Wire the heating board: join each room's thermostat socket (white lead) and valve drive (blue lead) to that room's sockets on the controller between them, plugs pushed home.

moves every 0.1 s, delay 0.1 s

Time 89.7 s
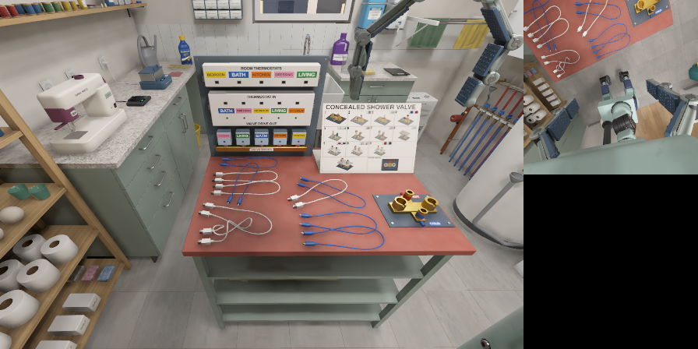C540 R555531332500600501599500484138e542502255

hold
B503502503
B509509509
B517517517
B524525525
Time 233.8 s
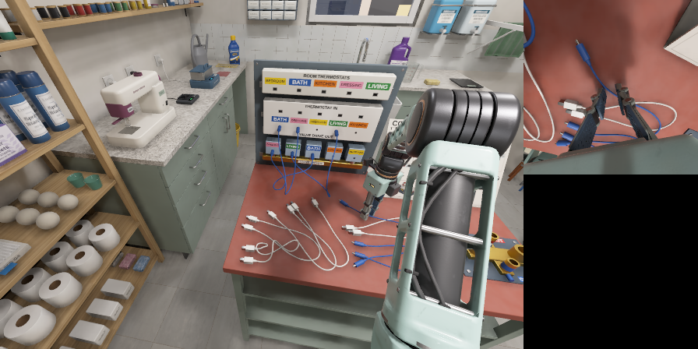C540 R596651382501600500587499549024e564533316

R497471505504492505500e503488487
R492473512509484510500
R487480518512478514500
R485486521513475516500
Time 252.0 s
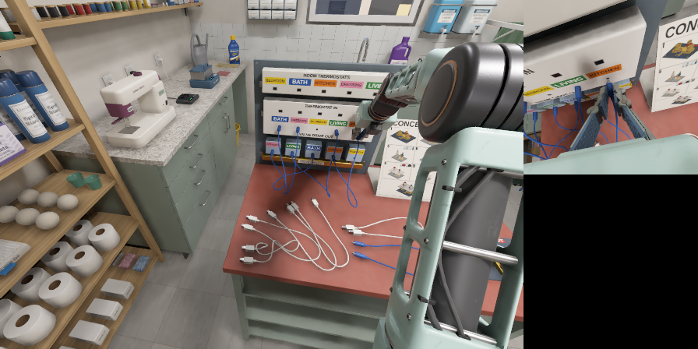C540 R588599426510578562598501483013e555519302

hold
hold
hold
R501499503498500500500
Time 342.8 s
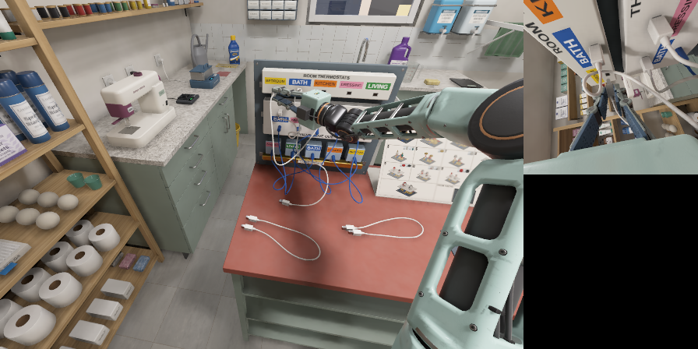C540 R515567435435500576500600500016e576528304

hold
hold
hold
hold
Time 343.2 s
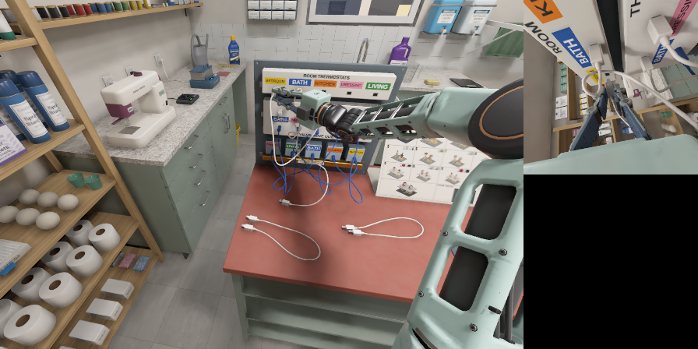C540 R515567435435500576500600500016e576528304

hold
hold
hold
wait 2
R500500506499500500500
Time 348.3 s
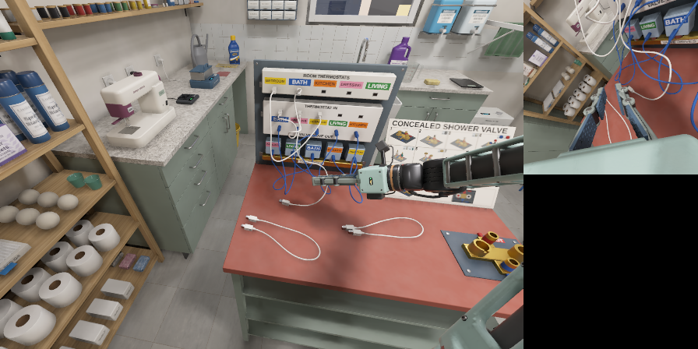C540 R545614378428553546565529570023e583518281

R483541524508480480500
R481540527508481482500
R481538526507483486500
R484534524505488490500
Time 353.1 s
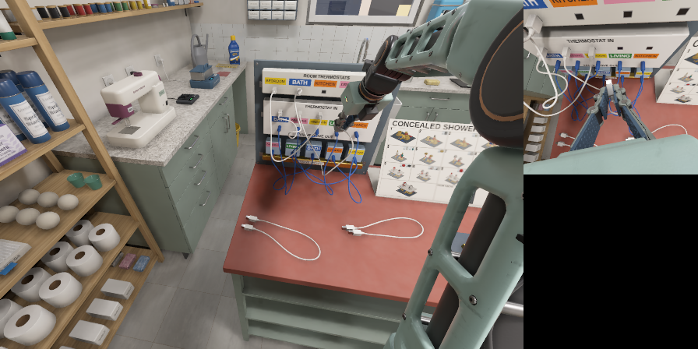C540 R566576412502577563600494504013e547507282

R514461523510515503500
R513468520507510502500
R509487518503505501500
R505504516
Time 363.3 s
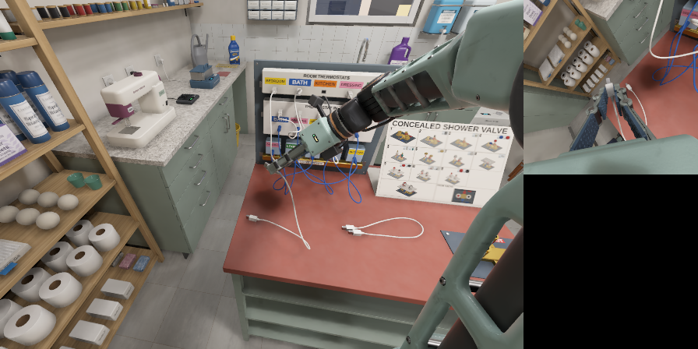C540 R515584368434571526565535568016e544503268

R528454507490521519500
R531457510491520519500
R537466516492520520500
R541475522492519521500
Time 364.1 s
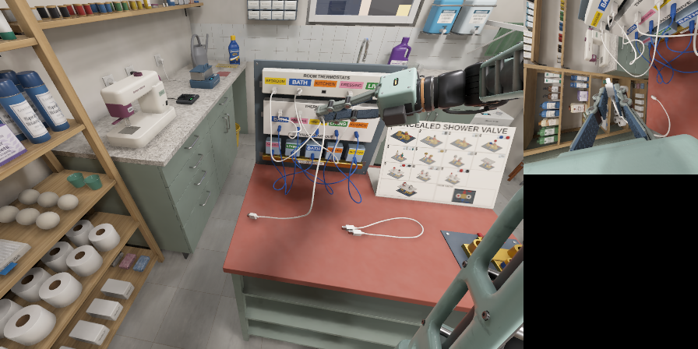C540 R547557383423537552551584515016e555507278

R544503536496511520500
R540509537497509519500
R533519540497507518500
R524529541498506516500
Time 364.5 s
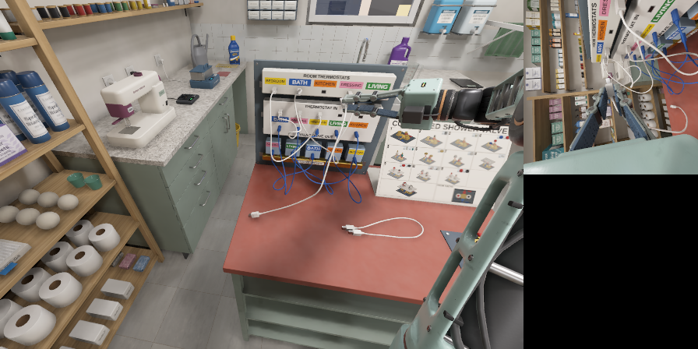C540 R565560399423518561525597503016e569518295

R516537540499505514500
R510539538499504512500
R506537533499502509500e515537531
R504534529499501506500e511535527
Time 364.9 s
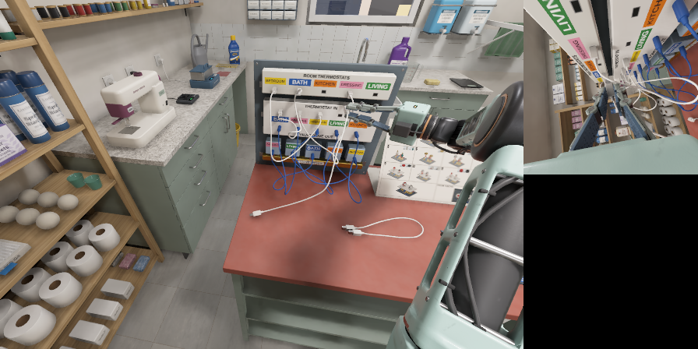C540 R572575416424504565505600500016e579535309

R502528524500501503500e508529520
R502522518e505521514
R501513510500501500500
hold
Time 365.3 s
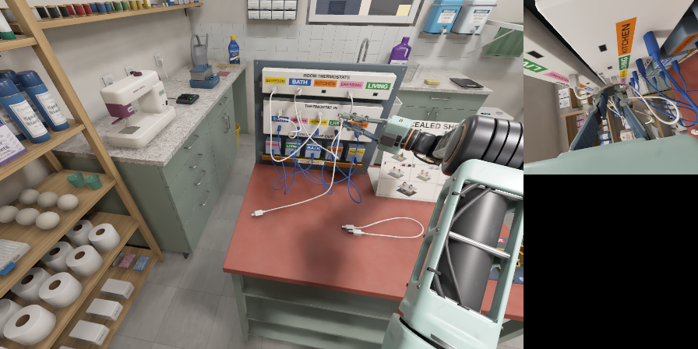C540 R574586425425500566500600500016e582545316

hold
hold
hold
hold
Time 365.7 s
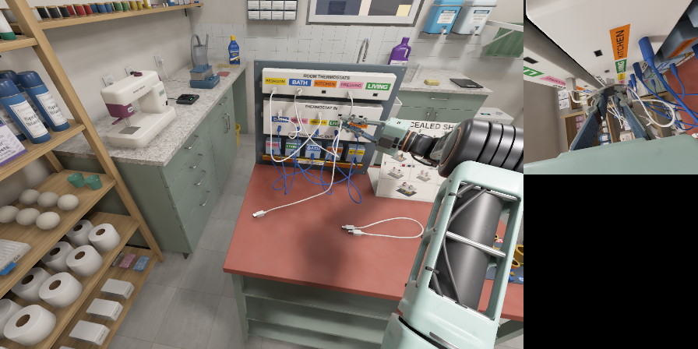C540 R574587426425500566500600500016e582545316

hold
R501501503499501501500
R503502506499502501500
R503502507499502501500
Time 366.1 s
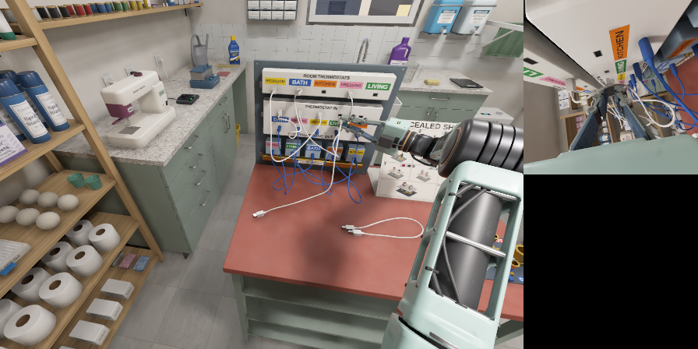C540 R574587427425500567500600499016e582545317

R502501507
R501500508
R501500509
R501500506
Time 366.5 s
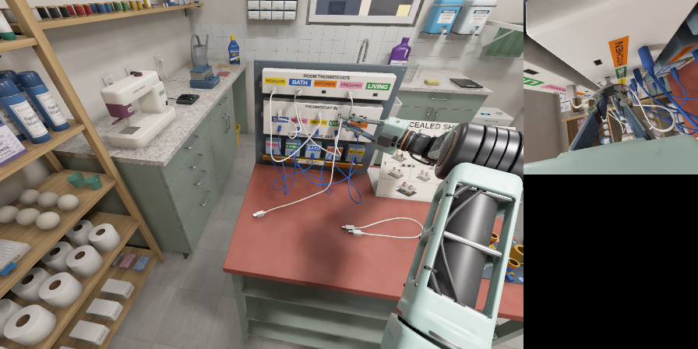C540 R575587430426500567499600499016e582548318

hold
hold
hold
R501501509
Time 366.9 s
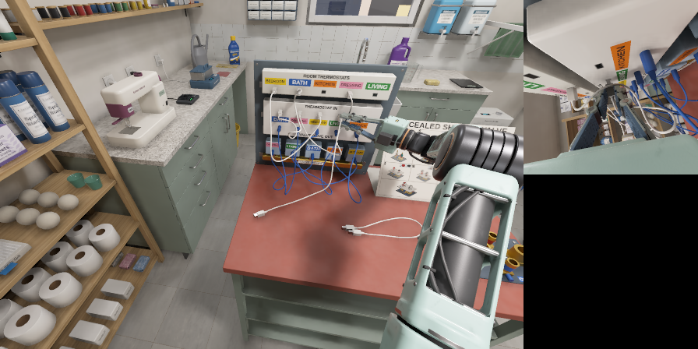C540 R575587431426500567499600499016e582548318

R501501515
R501501514
R501501513
R500501510
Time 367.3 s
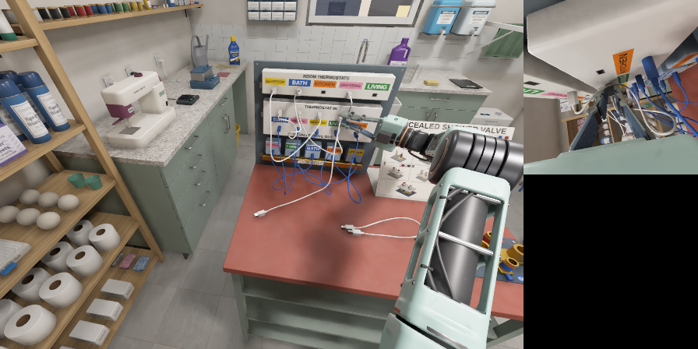C539 R576587434425500566499600499016e583552321

hold
hold
R500501509
R499501504
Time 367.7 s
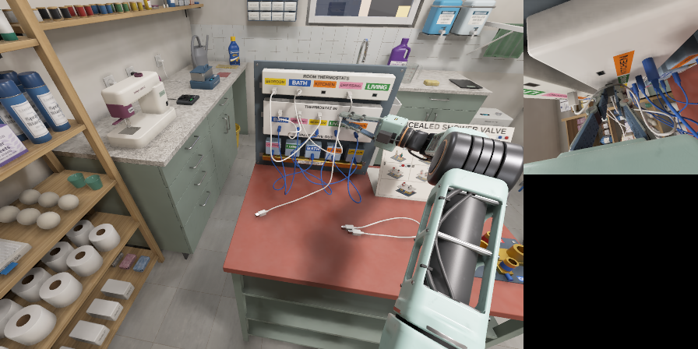C539 R576587434425500566499600499016e583552321

R499501500
R499501499500502500500
hold
hold
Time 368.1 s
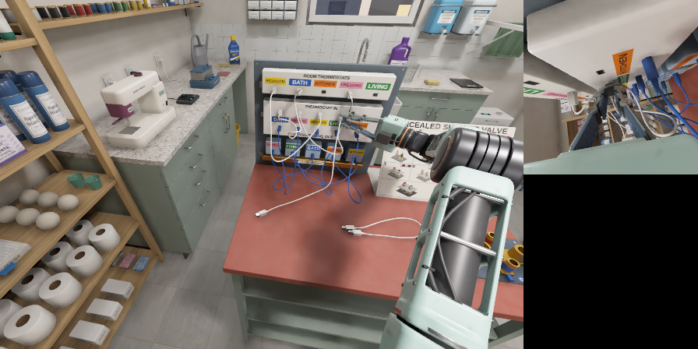C540 R576587433427500568499600499016e583549319

R499500499500500500510
R499500499500500500507
hold
hold
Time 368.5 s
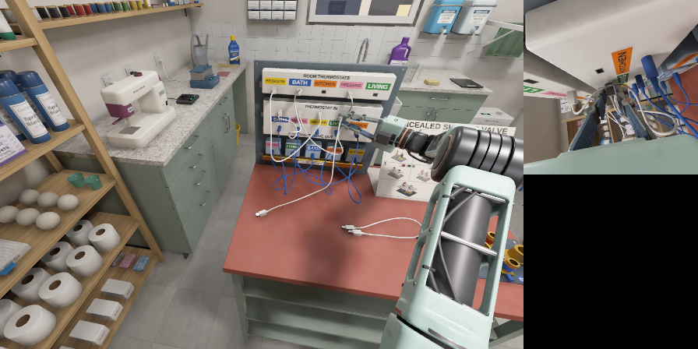C540 R575587432427500568499600499023e583549319

R502500498
R511500488
R521500476
R529499466
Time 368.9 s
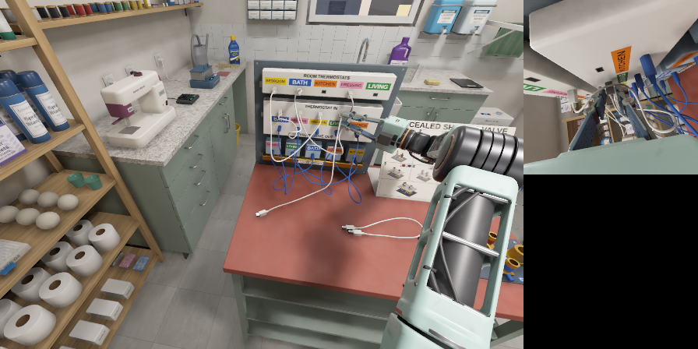C540 R580587427427500568499600499023e585547316

R533500459
R534502455
R532505451e512491482
R519511448e507488483
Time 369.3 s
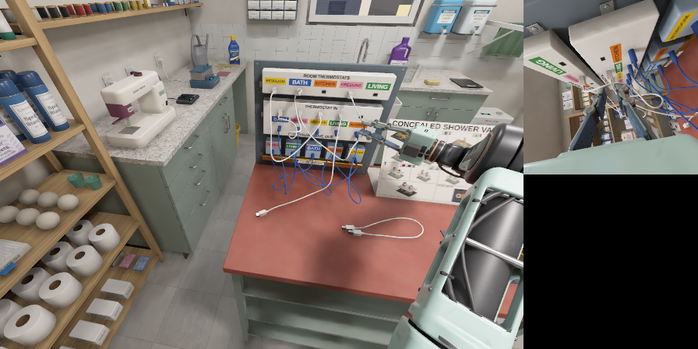C540 R592588410427500569499600499023e590542308

R503517449e503487484
R485523454503495497500
R471527461508491493500
R462527471513487490500
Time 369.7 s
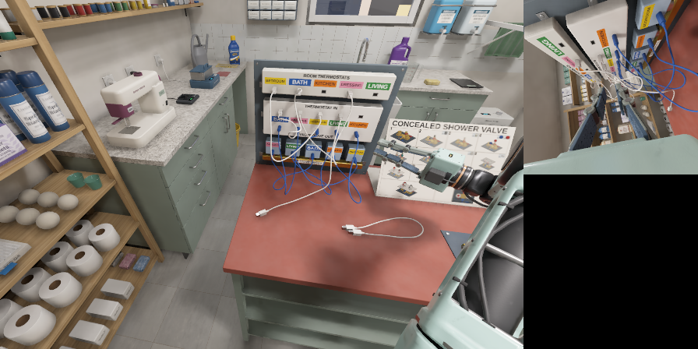C540 R591596390425500566502600503023e591538303

R458526477517483487500e502509508
R457525484519480484500e503511508
R458523488519480483500
R460521490520480483500
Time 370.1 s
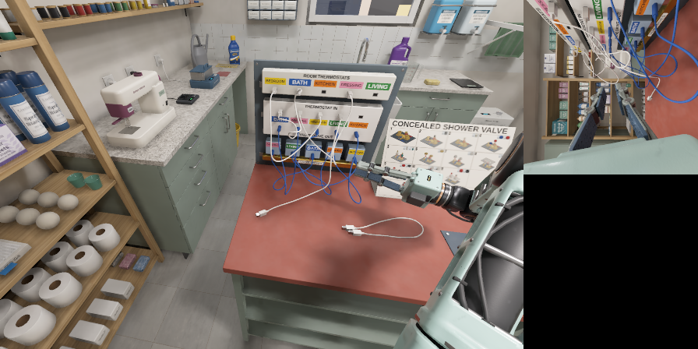C540 R573606380411502546518593531023e591542306

R460520491521480483500
R462520493520480484500
R463519494520480483500
R463519496521480483500
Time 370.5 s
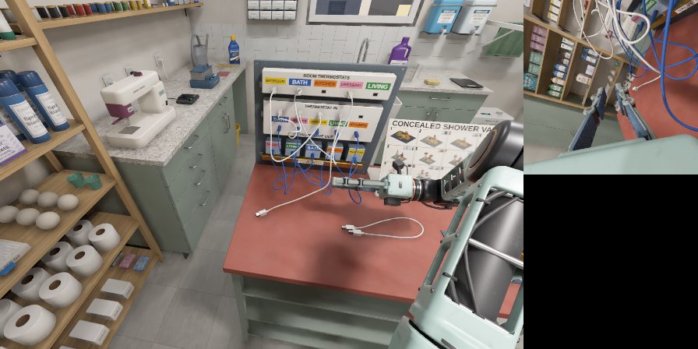C540 R556615376403515520525573564023e585543312

R463518497521480483500
R463519498520481483500
R463519500520481484500
R463520502519482484500
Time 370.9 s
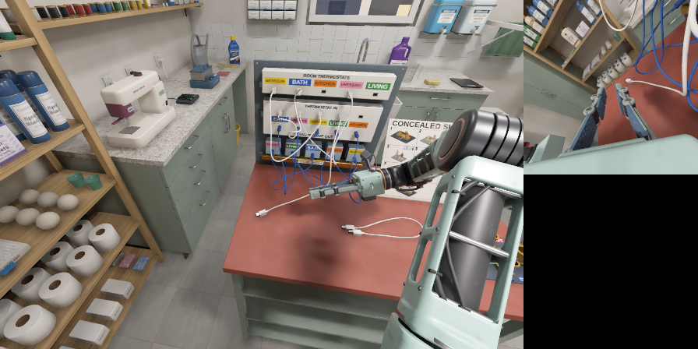C540 R540624375407537500516542589023e575539316

R462522505519483484500e467489507
R462522509518483485500
R462522513517484486500
R466521518515487488500
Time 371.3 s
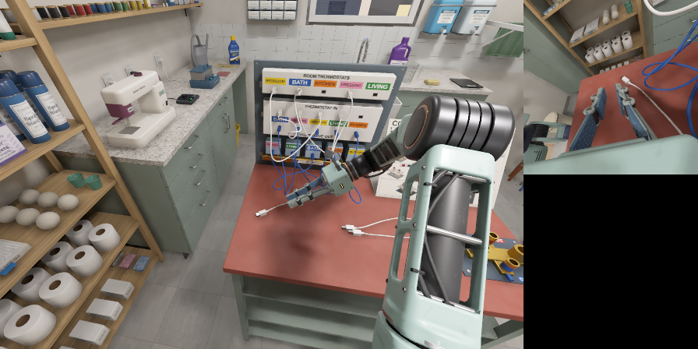C540 R523633378420558489496513599023e561537320

R471518518511491491500
R476518514506495495500
R483517509
R492510505501500500500
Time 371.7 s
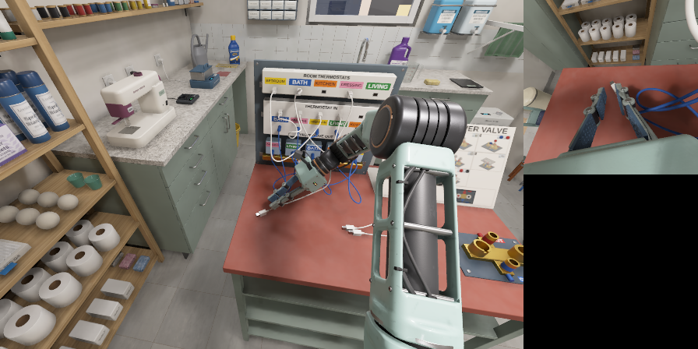C540 R511642385428568488485501599023e555540324

R498503502
hold
hold
R495511498500500500504
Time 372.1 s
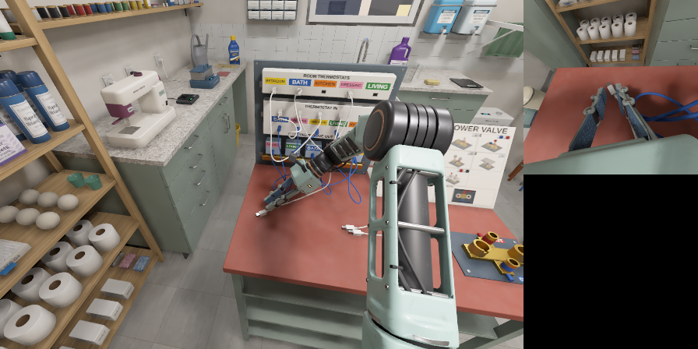C540 R510643386428568489485500599023e555541325

R490522497
R490524498
R493519498
R496510499
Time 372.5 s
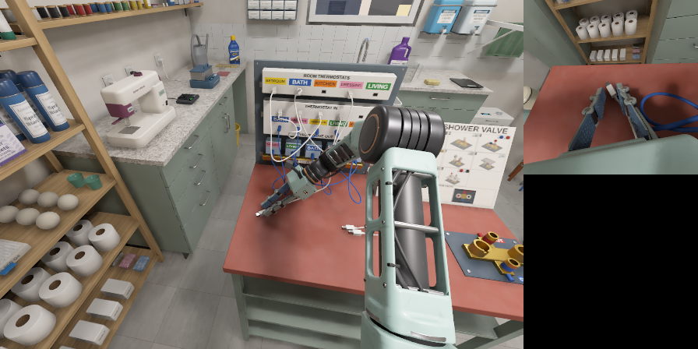C540 R506652385428568489485500599027e554545328

hold
hold
R499502500500500500473
hold
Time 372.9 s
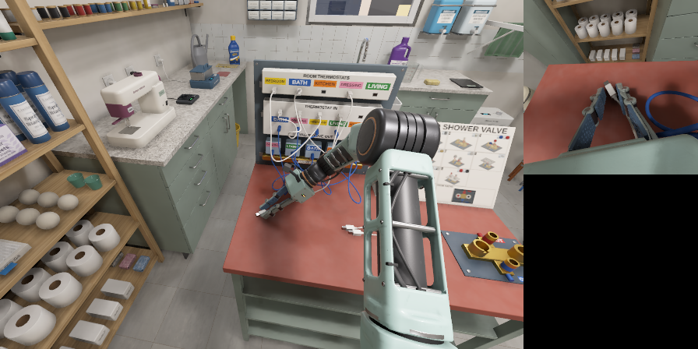C540 R506653385428568489485500599027e554545328

hold
hold
hold
hold
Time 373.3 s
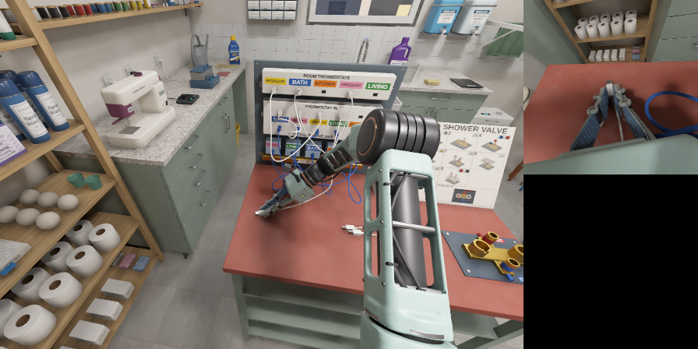C540 R505653385427568489485500599013e554546328

hold
hold
R498489487e495484491
R496477475500501500500
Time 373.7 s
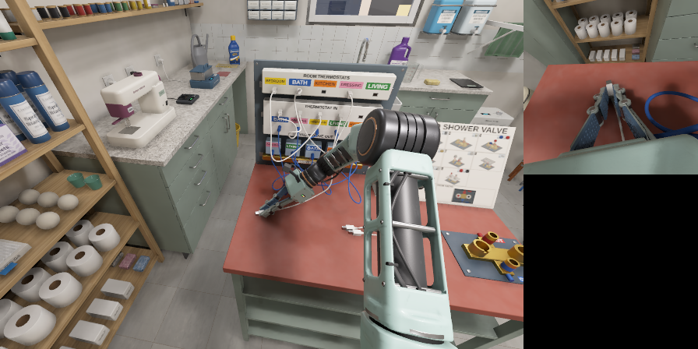C540 R505650381427568489485500599013e554543326

R494466466500502500500
R494463462500503500500
R495460462500507500500
R499456465499510500500
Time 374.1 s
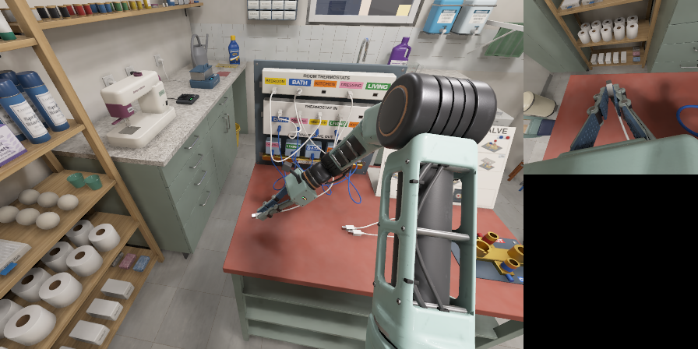C540 R503636367427568495492499600013e552524310

R507452473499512501500
R515450483499514501500
R523450493499516501500
R528449501499518501500
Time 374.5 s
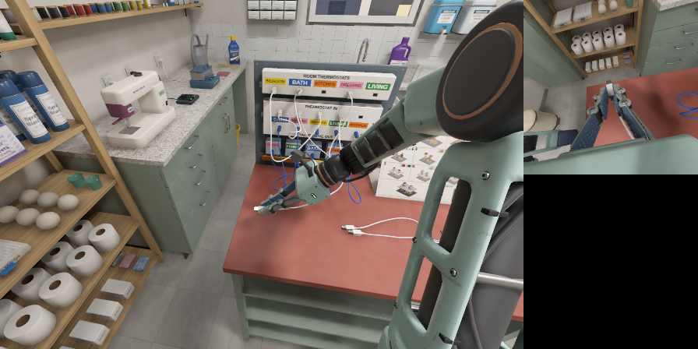C540 R509615359428568511515499599013e549509285

R531451507500519501500
R533452509500519500500
R533453509500520500500
R533453510500521500500
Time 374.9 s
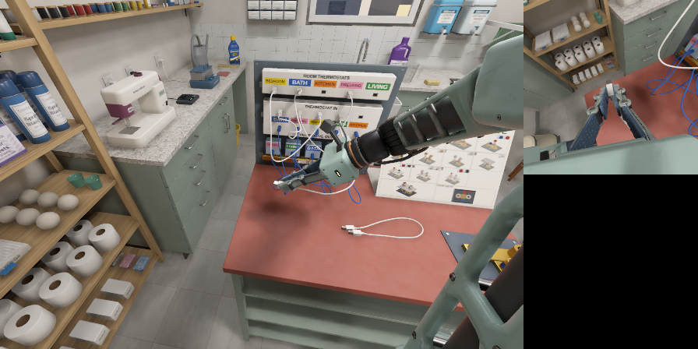C540 R523593362434568532543499590013e545503266

R534454511500522500500
R535456513500522500500
R537460518500523500500
R540464522500523500500
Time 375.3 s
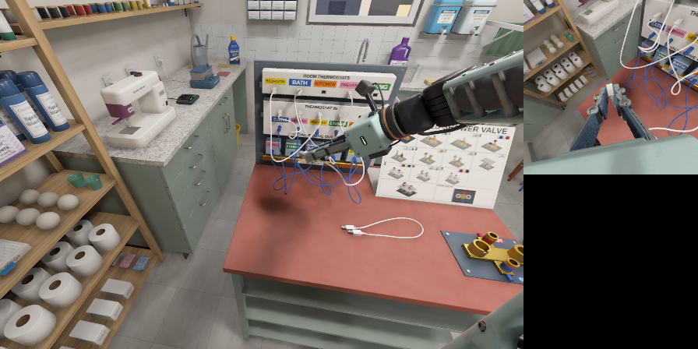C540 R541572369451568554574500567013e541502254

R541468526500523500500
R543471529500523500500
R544474531500523500500
R544476532501522500500
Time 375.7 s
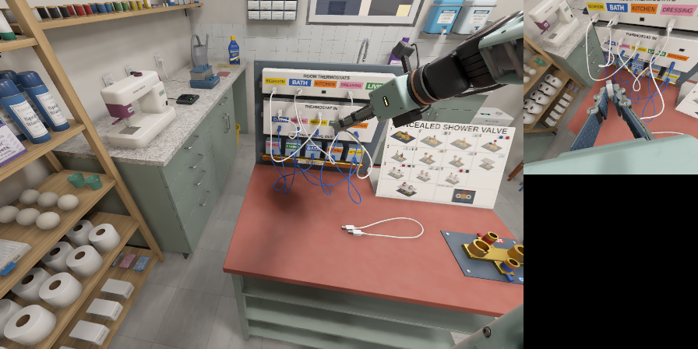C540 R558561380469569566591500542013e541502255

R544477533501522500500
R544478533501521499500
R544481536500520499500
R543487538500519500500e510507533
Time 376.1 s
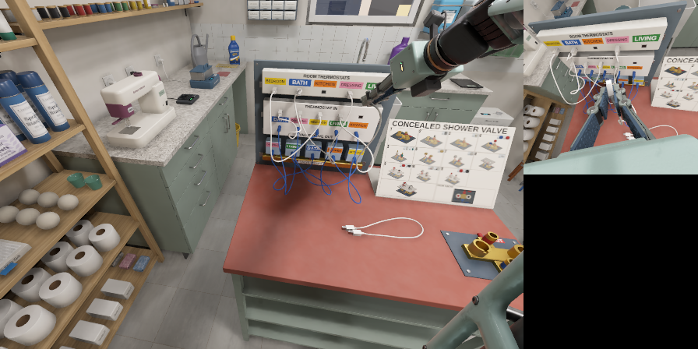C540 R577551395491569572599500512013e546503265

R540498542501518500500
R533509543501515499500
R522520538501512499500
R512527531501510499500
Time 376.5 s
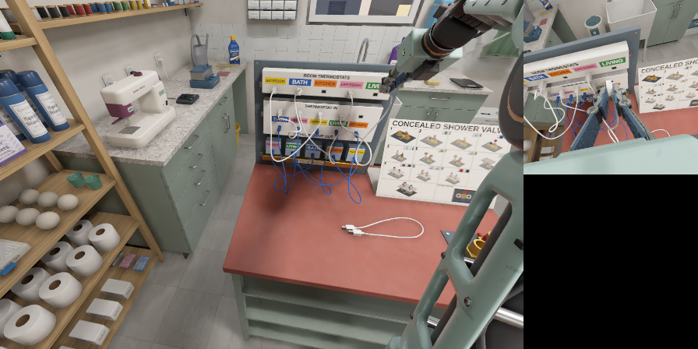C540 R592553413508569572599500489013e550507282

R505527524501507499500
R502523518500504499500
R501514510
R500505503
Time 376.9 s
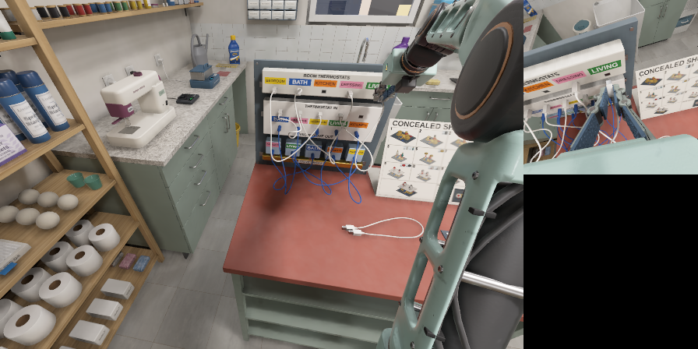C540 R593562421514568572598499482013e550510289

hold
hold
hold
hold
hold
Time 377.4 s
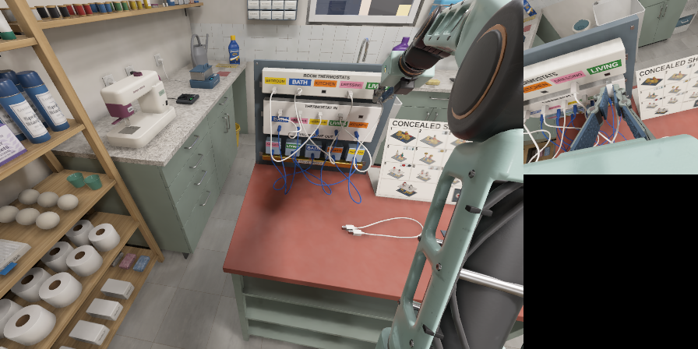C540 R593562421513568572598499482013e550510289

R501501505498499501500
R502502510497499502500
R502503511498499502500
R502501508
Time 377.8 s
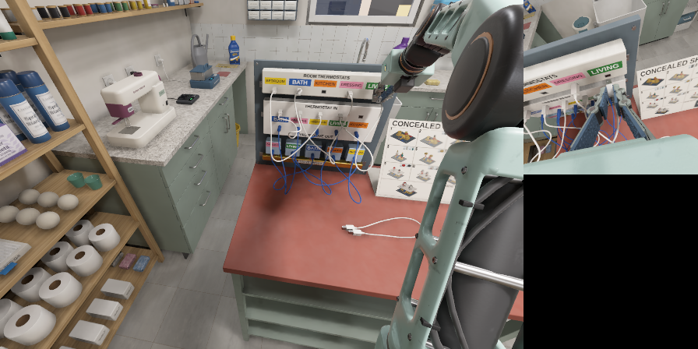C540 R594563424511570570599501483013e552513294

R502499507
R501499509
R501500506
hold
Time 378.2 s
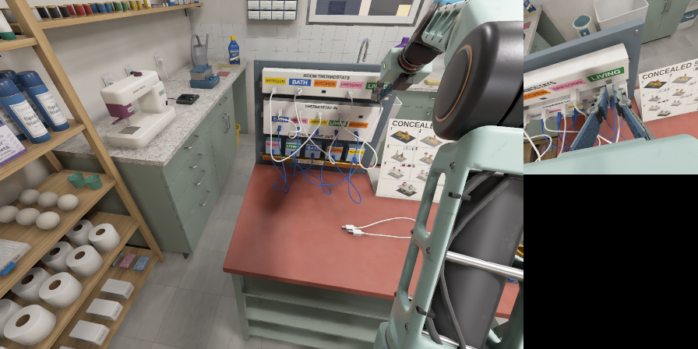C540 R594563427511571570599501484013e553515297

R500501503
hold
R500501504
R501501509
R502501515
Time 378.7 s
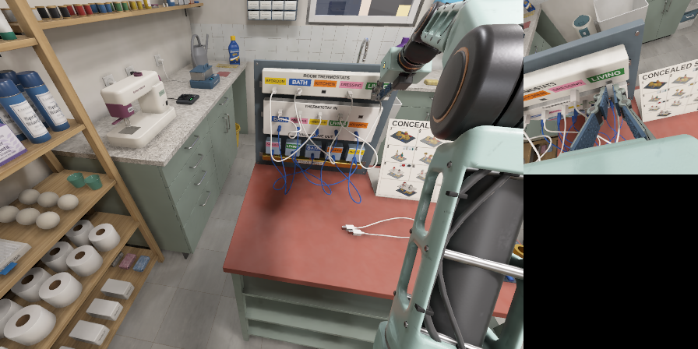C540 R595563428511571570599501484013e553516299

R502501514
R502502514
hold
hold
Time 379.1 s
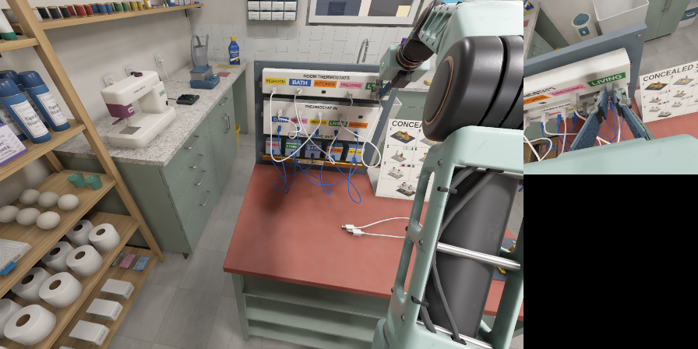C539 R595563430511571569599501484013e554517302

hold
hold
R500501505
R499501500
R499501499
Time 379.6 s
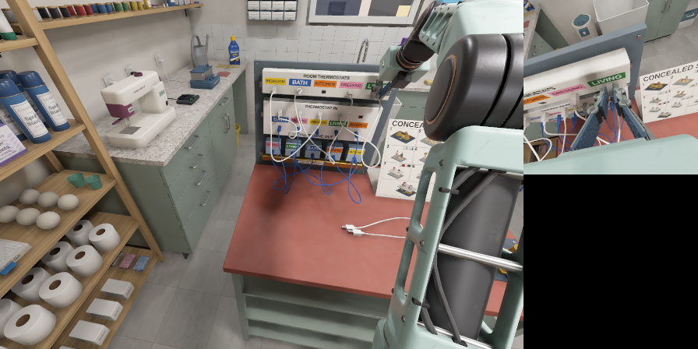C540 R595563429511571570599501484013e553516299

hold
hold
R499500500499500500510
hold
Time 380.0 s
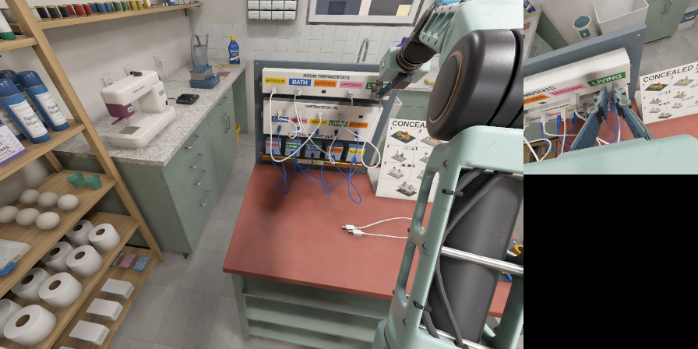C540 R594563429511571570599501484021e553516299

R500500500
hold
R500494494
R498484484501500500500
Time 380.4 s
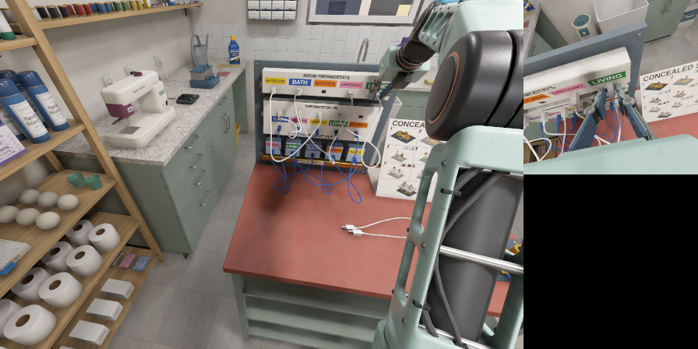C540 R594562428511571570599501484023e553515298

R499477471499498499500
R501479459495494498500
R506490452491490496500
R512504449488487495500
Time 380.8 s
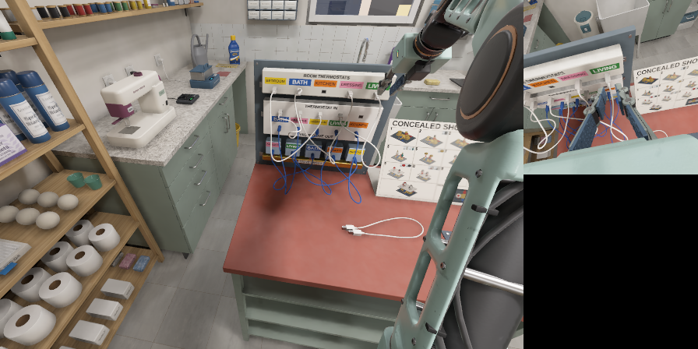C540 R596555409508576565600495494023e552509286

R515511448486484495500
R516513447485481495500
R514515449486478497500
R512520451486476498500
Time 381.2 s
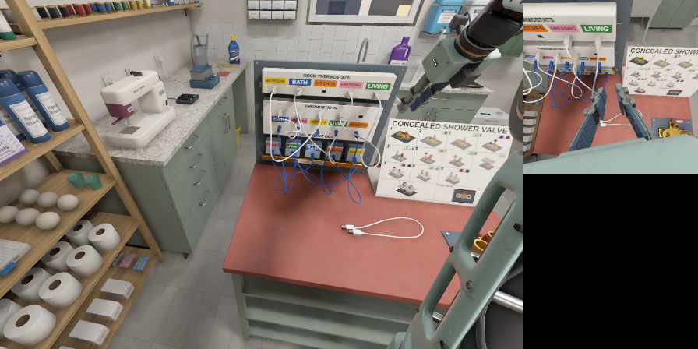C540 R602559389498586551597490521023e555507280

R508530458487475500500
R502539466488475502500
R499545473490474503500
R496548479493473505500
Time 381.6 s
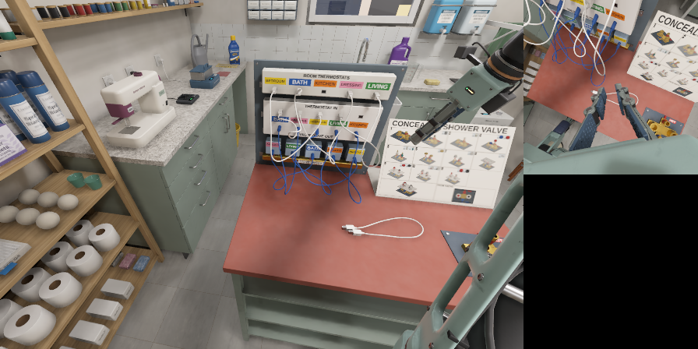C540 R604575373481593532582497557023e561510282

R494549484495473507500
R493549487497474508500
R492549489500475509500
R491550490502476510500e523520520
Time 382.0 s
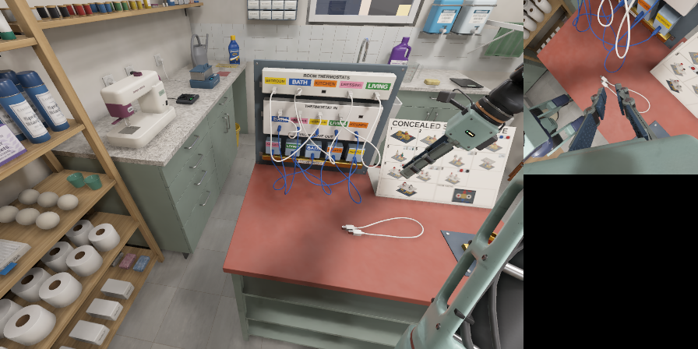C540 R601597367461590517554507584023e572516289

R491550492503478510500
R490550494505480510500
R488550494506481511500
R487549496507483510500
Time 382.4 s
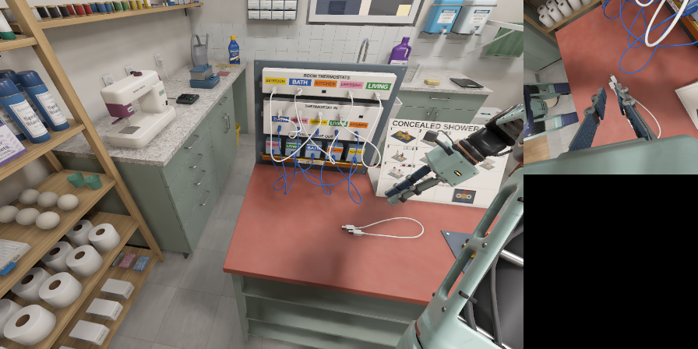C540 R596619364443582507523507597023e583527298

R487547498507487508500
R487542499506490507500
R488535500504494504500
R490530501
